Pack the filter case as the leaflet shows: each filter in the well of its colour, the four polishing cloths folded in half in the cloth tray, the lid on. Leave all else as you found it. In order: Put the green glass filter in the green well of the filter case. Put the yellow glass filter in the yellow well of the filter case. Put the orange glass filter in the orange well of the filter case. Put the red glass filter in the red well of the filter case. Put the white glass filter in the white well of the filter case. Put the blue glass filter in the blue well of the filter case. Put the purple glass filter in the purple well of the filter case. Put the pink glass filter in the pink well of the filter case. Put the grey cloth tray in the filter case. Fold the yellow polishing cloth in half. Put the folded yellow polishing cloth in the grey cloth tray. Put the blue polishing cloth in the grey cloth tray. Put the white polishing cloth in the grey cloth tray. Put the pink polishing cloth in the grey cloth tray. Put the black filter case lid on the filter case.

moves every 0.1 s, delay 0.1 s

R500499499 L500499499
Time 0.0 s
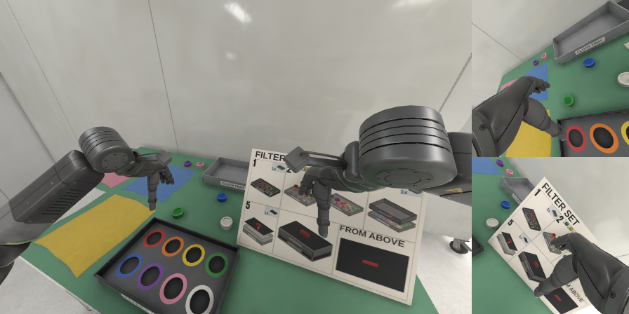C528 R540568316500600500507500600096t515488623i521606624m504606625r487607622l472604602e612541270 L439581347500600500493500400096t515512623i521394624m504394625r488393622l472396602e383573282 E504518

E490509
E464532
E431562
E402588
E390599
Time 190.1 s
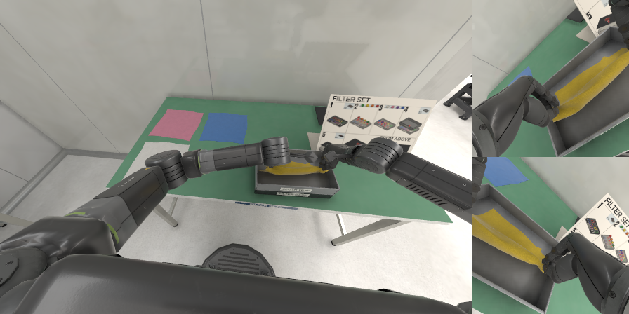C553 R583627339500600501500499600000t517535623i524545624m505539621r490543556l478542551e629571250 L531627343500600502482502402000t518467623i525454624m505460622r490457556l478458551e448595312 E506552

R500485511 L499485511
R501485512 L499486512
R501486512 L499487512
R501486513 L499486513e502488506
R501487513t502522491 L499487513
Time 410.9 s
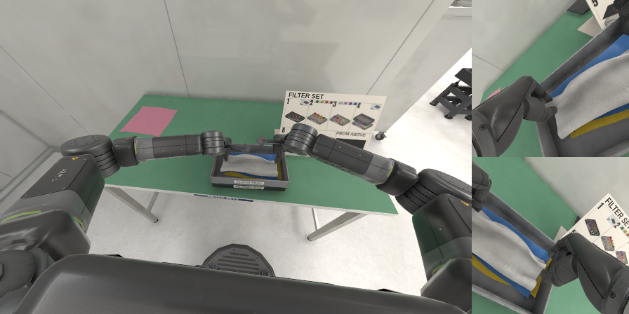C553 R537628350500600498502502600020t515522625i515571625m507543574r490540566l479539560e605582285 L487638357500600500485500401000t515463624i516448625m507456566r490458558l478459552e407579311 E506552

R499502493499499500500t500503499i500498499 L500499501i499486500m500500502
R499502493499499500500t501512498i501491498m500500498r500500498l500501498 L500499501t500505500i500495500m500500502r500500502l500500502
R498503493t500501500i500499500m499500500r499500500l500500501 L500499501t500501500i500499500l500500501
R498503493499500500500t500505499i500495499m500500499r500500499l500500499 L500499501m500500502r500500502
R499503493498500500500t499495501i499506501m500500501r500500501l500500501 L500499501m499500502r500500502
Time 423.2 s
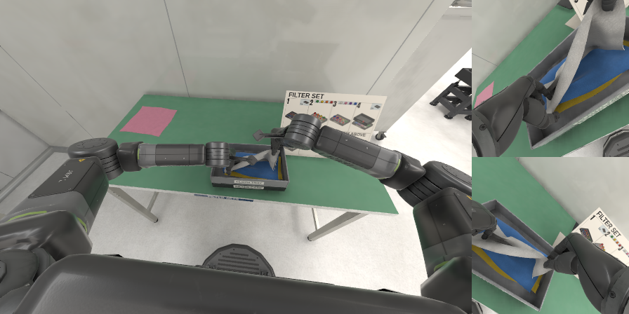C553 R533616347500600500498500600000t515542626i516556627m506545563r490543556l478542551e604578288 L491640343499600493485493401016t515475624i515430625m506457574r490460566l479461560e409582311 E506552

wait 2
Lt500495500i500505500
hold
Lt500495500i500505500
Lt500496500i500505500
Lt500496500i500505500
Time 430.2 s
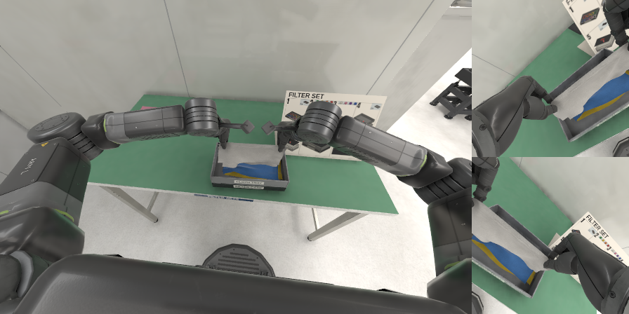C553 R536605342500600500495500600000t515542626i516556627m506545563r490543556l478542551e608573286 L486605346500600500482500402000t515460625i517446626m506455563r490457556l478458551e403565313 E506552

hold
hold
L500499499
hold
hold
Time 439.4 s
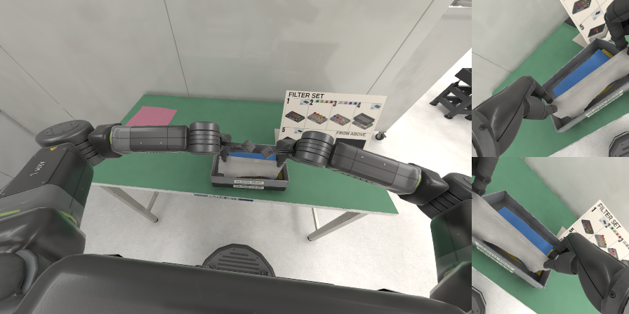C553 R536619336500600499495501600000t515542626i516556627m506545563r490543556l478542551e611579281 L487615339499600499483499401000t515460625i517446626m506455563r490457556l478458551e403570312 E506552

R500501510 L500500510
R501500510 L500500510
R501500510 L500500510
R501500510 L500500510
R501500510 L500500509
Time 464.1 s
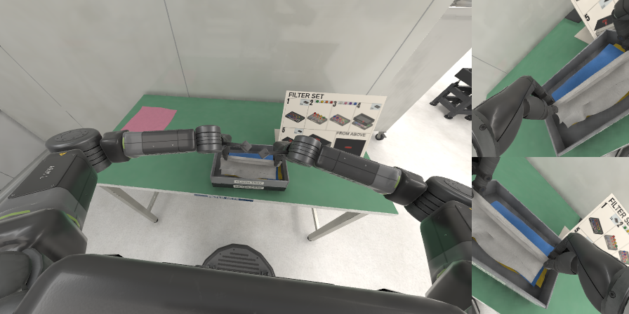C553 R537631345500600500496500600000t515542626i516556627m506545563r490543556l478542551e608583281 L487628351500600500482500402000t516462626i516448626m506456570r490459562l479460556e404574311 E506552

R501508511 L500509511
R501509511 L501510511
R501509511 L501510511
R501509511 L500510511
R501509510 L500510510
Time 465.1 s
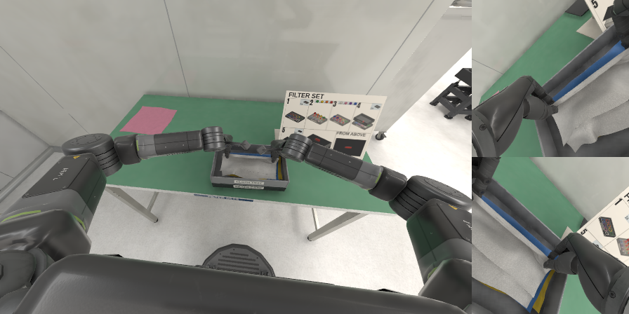C553 R538640356500600500495500600000t515542626i516556627m506545563r490543556l478542551e604587284 L487638361500600500482500402000t516462626i516448626m506456570r490459562l479460556e408579311 E506552

R501502503 L500503502
hold
hold
L499499499
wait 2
R500502498 L500501499
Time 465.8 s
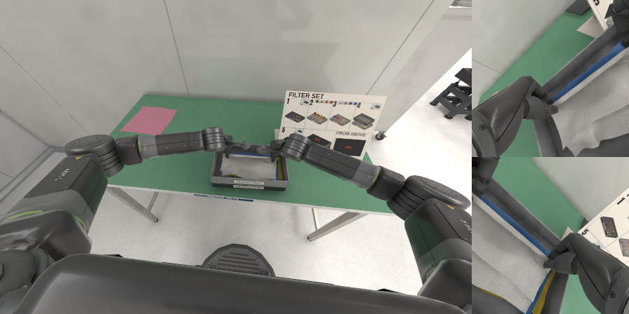C553 R538641357500600501496499600000t515542626i516556627m506545563r490543556l478542551e603587284 L487640362500600500482500402000t516462626i516448626m506456570r490459562l479460556e408580311 E506552

R499504498 L500502498
R499504496499499500500 L501502496500499500500
R499503495 L500501495e500499501
R500502494 L500501493e498498500
R499501493 L499500493
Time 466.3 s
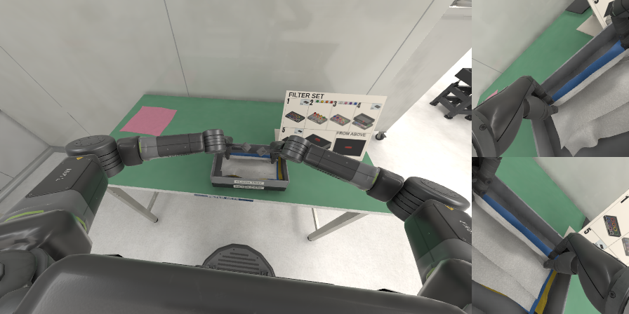C553 R538643356500600500495500600000t515542626i516556627m506545563r490543556l478542551e603588284 L487641361500600500483500401000t516462626i516448626m506456570r490459562l479460556e409580311 E506552

R499499494 L500499493
R499500494 L499499493
R500499496
hold
L500499499
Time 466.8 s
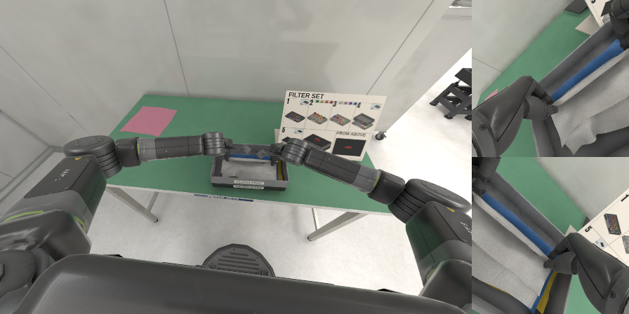C553 R538643353500600500495500600000t515542626i516556627m506545563r490543556l478542551e604588283 L487641358500600500483500401000t516462626i516448626m506456570r490459562l479460556e408580311 E506552

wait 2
R500497500 L500497500t500487496i502510497
R500495501 L500495500500501500500t500479492i503517493m500500499r500500499l500500499
R501494503501501501500 L501495503t501473489i504524489m500500497r500499497l500500498
R501495505 L501496504i503524489
R501497505 L501497505t500471489m500500497r500500497l500499498
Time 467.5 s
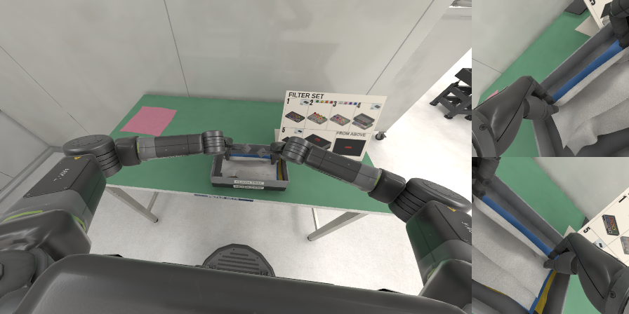C553 R538642355500600500495500600000t515542626i516556627m506545563r490543556l478542551e604588283 L488640359500600500482500402000t517462626i518448626m506456568r490459560l479460555e408580311 E506552

R500498505t502528489i505474489 L500498505t501472489m500500498r500500498l500500498
R500499504t501518493i503482493m500500502r500499502l500499501 L500499504t500481493i502516493m501500500r500500501l501500500
R499499503t500500498i500500498m500500504r500498507l500499503 L500499503t499498497i499499498m500501505r500501504l500500503
R499499502t499487499i499509499m500498508r500498506l501497506 L500499502t499510499i499488500m500500506l500501504
R500498501t499485499i499511499m500499508l501498507 L500499502t499513499i499487499m500500506l500501502
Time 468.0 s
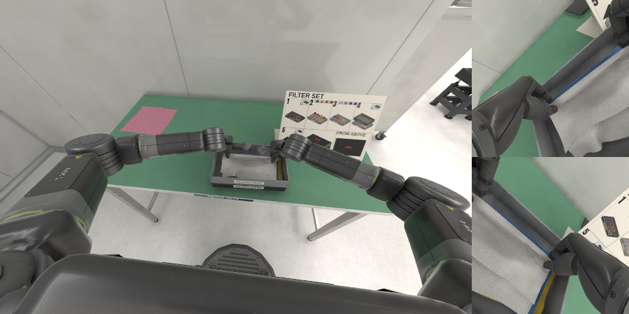C553 R538642357499600500496500600000t515541625i516557626m506545566r490541560l478540553e603588284 L488640362500600500482500402000t516461625i516445625m506457569r490459561l478460555e409579312 E506552

R500498501t500486499i499510500r500500502 L500499501t499513500i499488500m500500502r500500502l500500502
R500499501t500494500i500504500r500500502 L500498501t500505500i500495500m500500502r500500502l500500502
R500499501t500499500m500500502r500500502 L500499501r500500502
R500499501r500500502e499496503 L500499501i499501500r500500502
R500499502r500500502 L500499501t500499500i499501500r500500502l501500501
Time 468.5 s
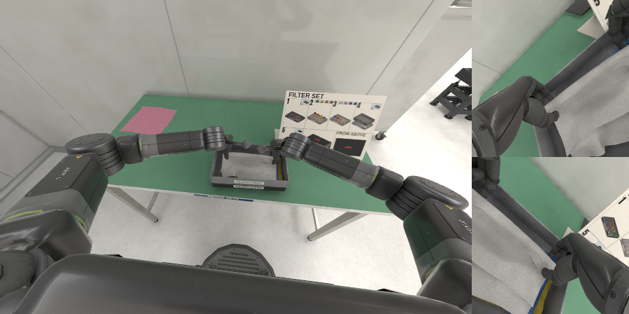C553 R538642358499600500496500600013t515527624i515567625m507544574r490540564l479539559e603588284 L488640363500600500482500402014t515473624i516433625m506456574r490460564l478461558e409579312 E506552

R500499502 L500499501
R500498502 L500498503
R500496504 L500496504
R500495505 L500495505
R500495505 L500495504
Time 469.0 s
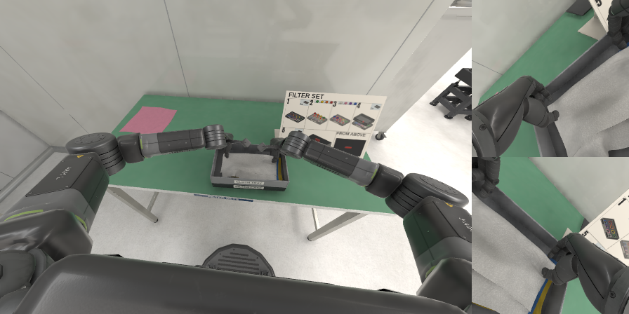C553 R538641360499600500496500600013t515527624i515567625m507543574r490540566l479539559e602587285 L488639364500600500482500402013t515473624i515433625m506456574r490460566l479461559e409579312 E506552

R500494503 L500494504
R500492502 L500492503
R500491502 L500491502
R500489502 L500490501
R500484500 L500484499
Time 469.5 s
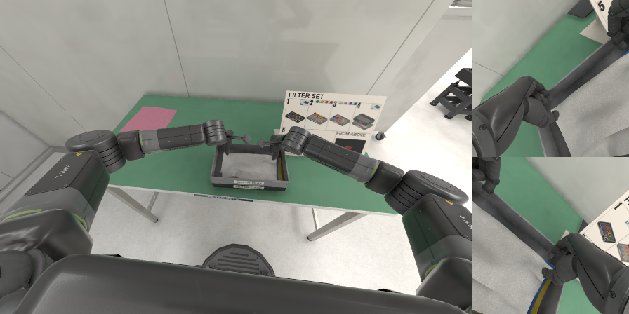C553 R538638362499600500495500600013t515527624i515567625m507543574r490540566l479539559e602585287 L488636366500600500482500402013t515473624i515433625m506456574r490460566l479461559e410578313 E506552

R500478497 L499478497
R500474494 L499474494e496486503
R500475492 L499475492
R499480493 L500480493
R499486494 L500486495
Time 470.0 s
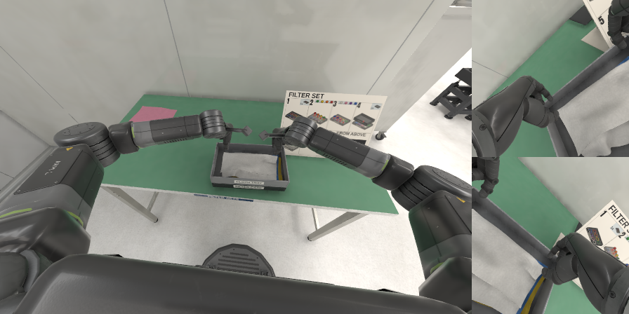C553 R538628360499600501496499600013t515527624i515567625m507543574r490540566l479539559e603581287 L488626365500600500482500402013t515473624i515433625m506456574r490460566l479461559e408572314 E506552

R500493497 L499493497
hold
R500499499
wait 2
B500502500
B501506500
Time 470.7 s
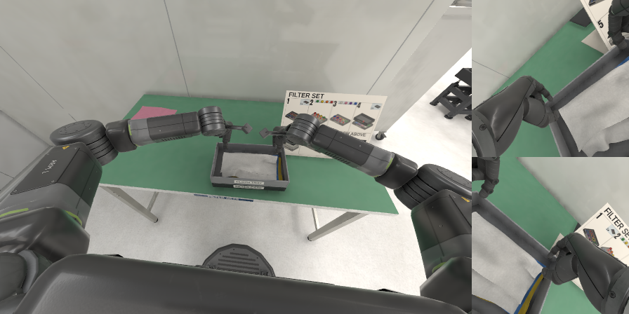C553 R538625359499600500496500600013t515527624i515567625m507543574r490540566l479539559e604580287 L488623364500600500482500402013t515473624i515433625m506456574r490460566l479461559e408571314 E506552

B502512500
B503519500
B504527499
B505534499
B505540499
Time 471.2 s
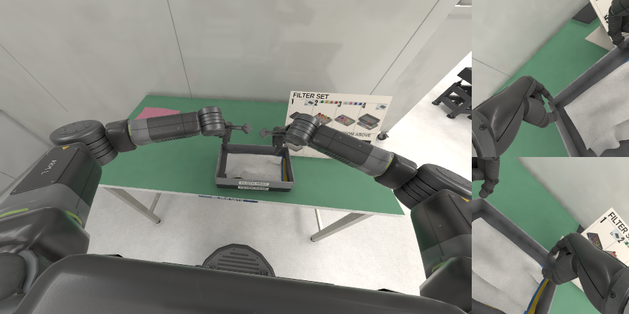C553 R538625359499600500496500600013t515527624i515567625m507543574r490540566l479539559e601580288 L487623364500600500482500402013t515473624i515433625m506456574r490460566l479461559e405571314 E506552

B506544500
B507549500
B508555499
L499499500 B508559499
B509562499
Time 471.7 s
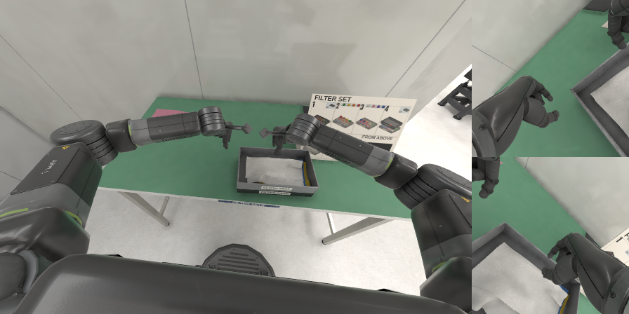C553 R538625359499600500496499600013t515527624i515567625m507543574r490540566l479539559e603580288 L487623364500600500482500402013t515473624i515433625m506456574r490460566l479461559e407571314 E506552

B509565499
B510569499
B510571499
B510571499
B510570499
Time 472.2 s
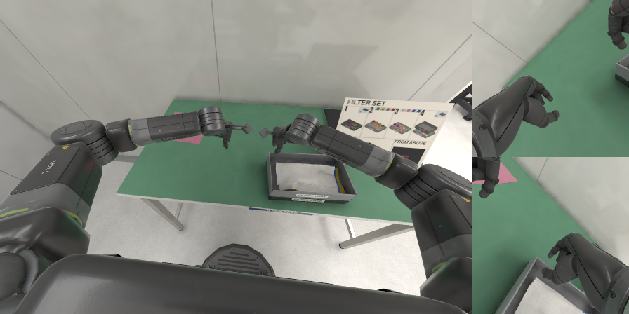C553 R538625359499600500496500600013t515527624i515567625m507543574r490540566l479539559e603580287 L488623364500600500482500402013t515473624i515433625m506456574r490460566l479461559e407571314 E506552

B510571499
B510571499
B510569499
B510567499
B509563499
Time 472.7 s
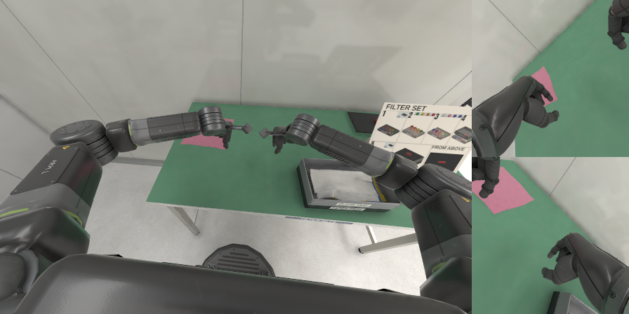C553 R538625359499600500496500600013t515527624i515567625m507543574r490540566l479539559e600580288 L488623364500600500482500402013t515473624i515433625m506456574r490460566l479461559e404571315 E506552

B509560499
B508555499
B507551499
B506545499
B506540500
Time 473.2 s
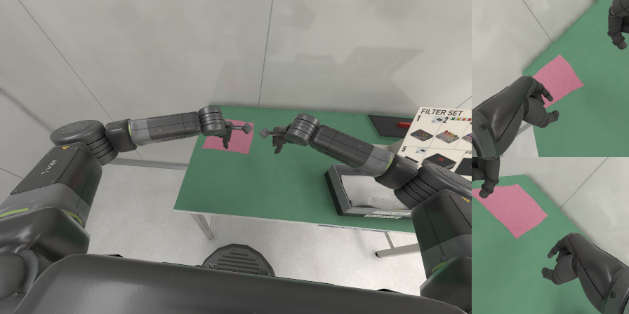C553 R538625359500600500496500600013t515527624i515567625m507543574r490540566l479539559e605580287 L488623364500600500482500402013t515473624i515433625m506456574r490460566l479461559e408571313 E506552

B505534500
B504528500
B503521499
B502515499
hold
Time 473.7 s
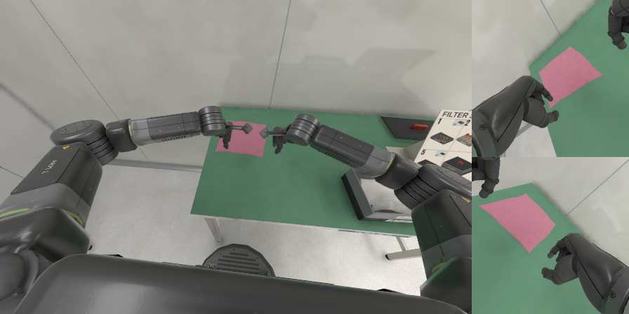C553 R539625359500600500496500600013t515527624i515567625m507543574r490540566l479539559e605580287 L488623364500600500482500402013t515473624i515433625m506456574r490460566l479461559e409571314 E506552

hold
hold
hold
hold
hold
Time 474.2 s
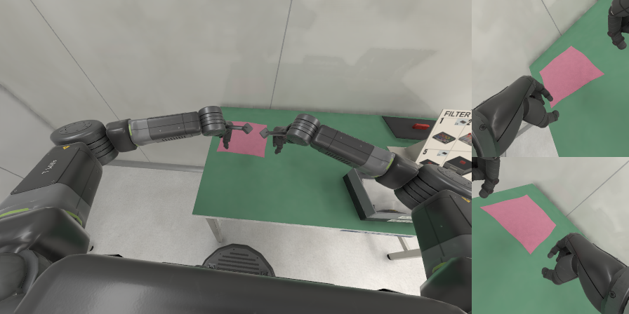C553 R538625359499600500496500600013t515527624i515567625m507543574r490540566l479539559e604580287 L488623364500600500482500402013t515473624i515433625m506456574r490460566l479461559e407571314 E506552

R497501502t500496500i499503500 L497502503t500504500i500497500
R497504505500501500500t500492500i499508500 L496505507500501500500t500508500i500492500
R495510511500502500500i500507500 L493510514i500493500
R492514517500504500500 L489515521500502500500
R490517522500504500500 L486520527500502500500
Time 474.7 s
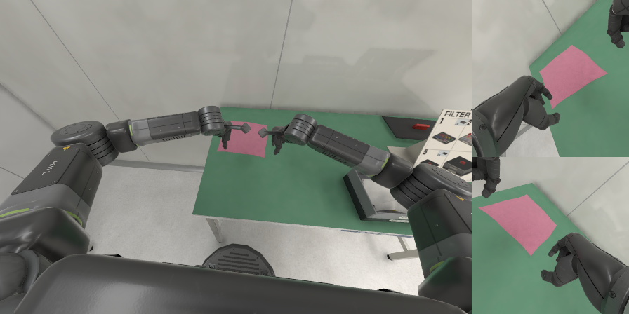C553 R537627361499600500497500600023t515521624i515573625m507544574r490540566l479539559e602581289 L487625367500600500481500402023t515479624i515427625m506456574r490460566l479461559e408572314 E506552

R488519525500505499500 L484523530501503500500
R488520525501505499500 L485524531501503500500
R489520524501505500500 L485523530
R492519519501504500500 L488521525500502499500
R494518514500503500500 L492520518e508505502
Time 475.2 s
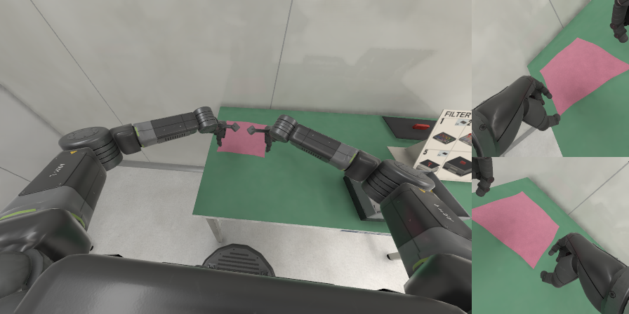C553 R532637373500600500505500600025t515520624i515574625m507544574r490540566l479539559e590586295 L479637382500600500477500403024t515480624i515426625m506456574r490460566l479461559e409576313 E506552

R497517509 L496518511501501500500
R499516506 L498516507
R500517503 L499517503
R500517502e493504500 L500517502
R500516501e494503500 L500516501500500500500
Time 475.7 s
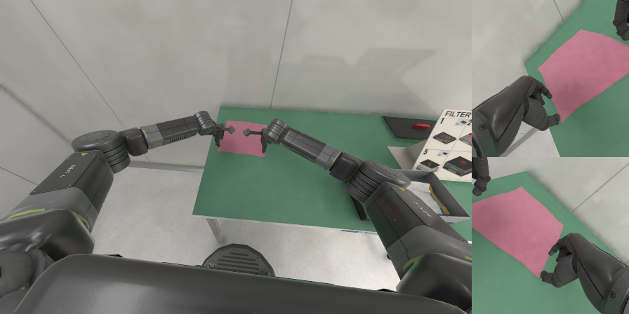C553 R530646379500600500508500600025t515520624i515574625m507544574r490540566l479539559e583589296 L477646388500600500475500403024t515480624i515426625m506456574r490460566l479461559e413579313 E506552

R500511501 L501511501
R500507500 L500507500
hold
hold
hold
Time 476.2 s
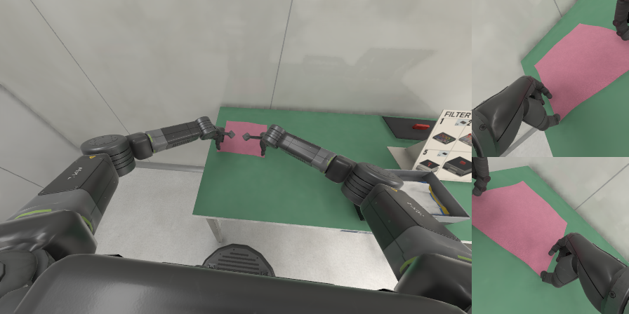C553 R530652380500600500508500600025t515520624i515574625m507544574r490540566l479539559e581591296 L477652389500600500475500403024t515480624i515426625m506456574r490460566l479461559e415582313 E506552

hold
hold
R501498499 L501498499
hold
L501498498
R501499499
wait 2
R500501499 L500501499
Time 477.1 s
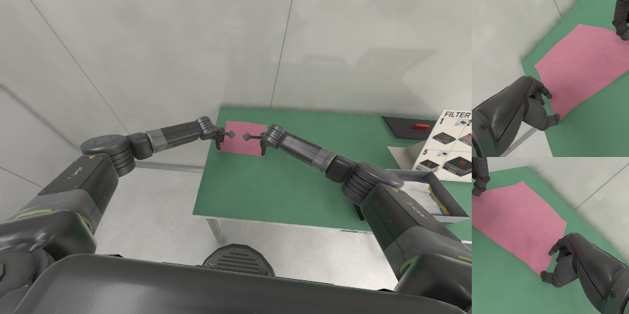C553 R530652380500600500508500600025t515520624i515574625m507544574r490540566l479539559e581591296 L477652389500600500475500403024t515480624i515426625m506456574r490460566l479461559e415582313 E506552

R500503499 L500503499
R500504499 L501504499
R500504499 L501503499
R500504499 L501503499
R500504498 L500504499
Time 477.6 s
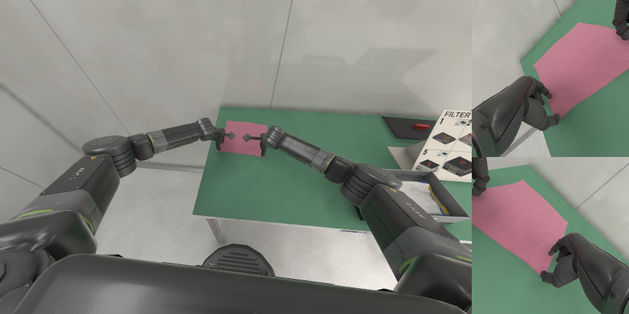C553 R530654380500600500508500600025t515520624i515574625m507544574r490540566l479539559e581591296 L477654389500600500475500403024t515480624i515426625m506456574r490460566l479461559e416582313 E506552

R500504498 L500504499
R500504499 L501504499
hold
hold
Rt500504500i500498500 Lt500496500i500503500
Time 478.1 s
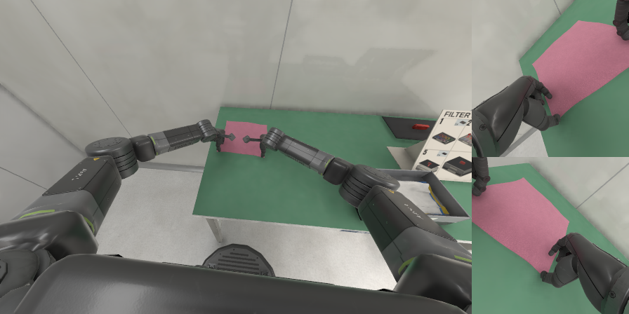C553 R530656380500600500508500600024t515519624i515574625m507544574r490540566l479539559e580592296 L477656389500600500476500403025t515481624i515426625m506456574r490460566l479461559e416584313 E506552

Rt500506500i500495500 Lt500494500i500505500
Rt500506500
Rt500505500i500495500 Lt501494500i501506500
Rt500505500i500494500 Lt501495500i501506500
Rt500504500 Lt500495500i500507500
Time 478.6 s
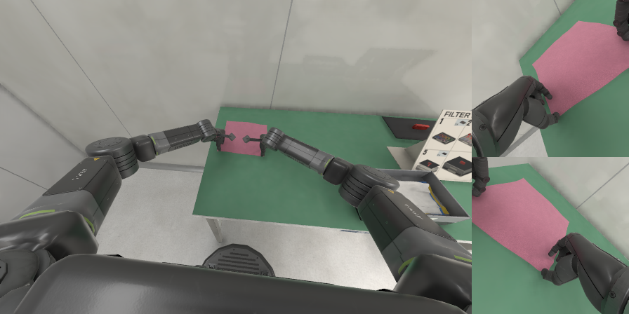C553 R530656380500600500508500600017t515526624i515572626m507543574r490540566l479539559e580592296 L477656389500600500476500403019t515476625i514428626m506456574r490460566l479461559e417584313 E506552

Rt500504500i500493500 Lt500495500i500508500
Rt500504500i501497499 Lt500495500i501504499
Rt500504500 Lt500495500
Rt500504500 Lt500495500
Rt500504500i500498500 Lt500494500
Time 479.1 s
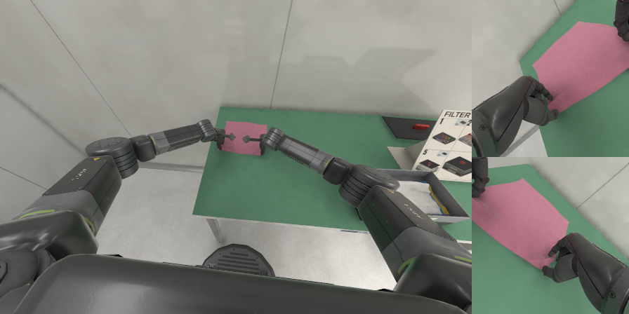C553 R530656380500600501508499600011t515532625i515572626m507544574r490540566l479539559e580592296 L477656389500600500476501403011t515469625i515431626m506456574r490460566l479461559e416584313 E506552

Rt500505500i500499500 Lt500494500
Rt500505500 Lt500493499i499500500
Rt500505500 Lt500492499
Rt500506500 Lt501492497i500505499
Rt500507499 Lt502484495i502513497m500500498r500500498l500500498
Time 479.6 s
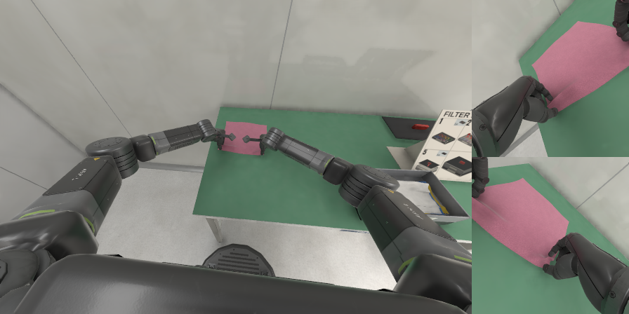C553 R530656380500600500507500600007t515536625i515572626m507544574r490540566l479539559e580592297 L477656389500600500476500403006t514465626i515432625m506456574r490460566l479461559e417584313 E506552

Rt500510499 Lt502479492i503520494m500500497r500500497
Rt501510497i501494499m500500499 Lt502482493i503518494m500500497l501500497
Rt502518493i502486497m500500497r500500498l500501498 Lm500500497r500500497
Rt503523490i503480494r500500497l501500497 Lm500500497r500500497l501500498
Rt502518491i502483494m500500497l501500497 Li502517494m500500497l500500498
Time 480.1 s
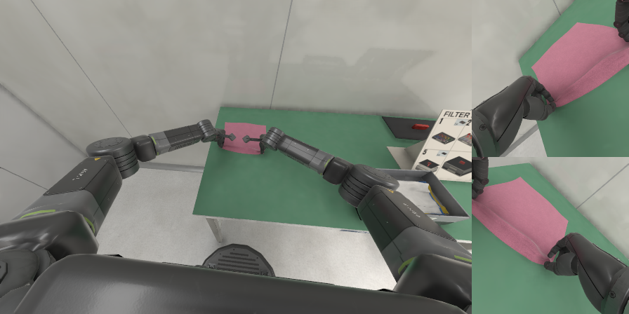C553 R530656380500600500507500600000t515546624i516565624m507543573r490540565l479539559e580592296 L478656389500600500475500403000t516454622i516438624m507456570r491460563l479461556e417584313 E506552

Rt502515493i502485495m500500497r500500497l501500497 Lm500500497r500500497l500500498
Rm500500497r500500497 Lt501486493i503517494m500500497l500500498
Rm500500497r500500497l500500498 Lt501485493m500500497r499499497l500499498
Rt502515493m500500497r500500497l500500498 Lm500500497l500499498
Rm500500497l500501498
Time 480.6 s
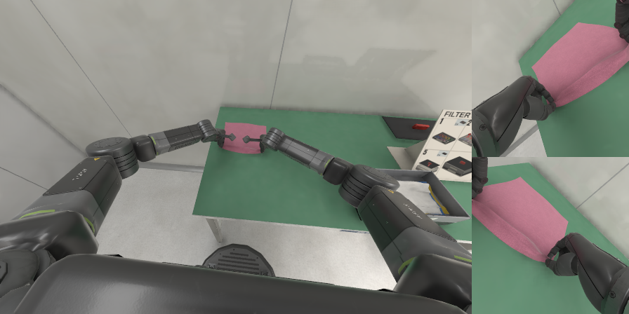C553 R530656380500600500508500600000t515549622i516563624m507544568r490540560l479539554e580592296 L478656389500600500475500403000t516454622i516439624m507456566r490460558l479460553e417584313 E506552

Rm500500497r500501498l500501498 Lm500499498r500499499l500499499
Rm500500497r499501498
R500499499m500501498l500501499 L499499498r500499499l500499499
R500496499r500501499 L499497498r500499499
R500494499m500501499l500501499 L499494498r500499499
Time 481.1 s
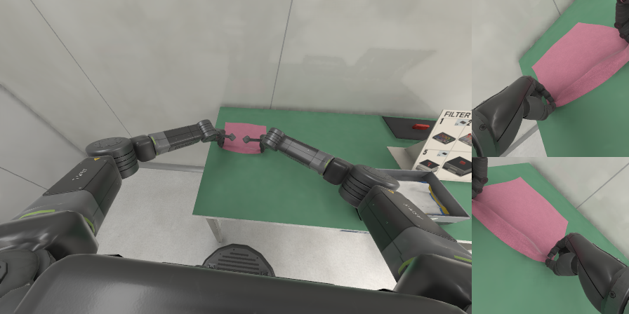C553 R530656380500600500508500600000t515549622i516563624m507544564r490541557l479541552e580592296 L477656389500600500475500403000t516454622i516438624m507455563r490458557l478459551e416584313 E506552

R500492499r500501499 L499492499
R500490499r499501499 L500490500
R500487499r499501499 L500488500
R501485500 L500485500
R501482501 L500482501
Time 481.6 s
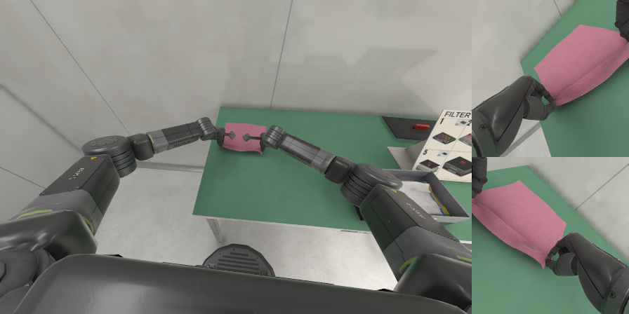C553 R530652380500600500508500600000t515549622i516563624m507545563r490542556l478542551e581591296 L477653389500600500475500403000t516453622i516439624m507455563r490458556l478458551e415582313 E506552

R501480502 L500480502
R500479502 L501480501
R501482501 L501481501
R500485500 L500484501e498489503
R501489500 L500489500e499492503
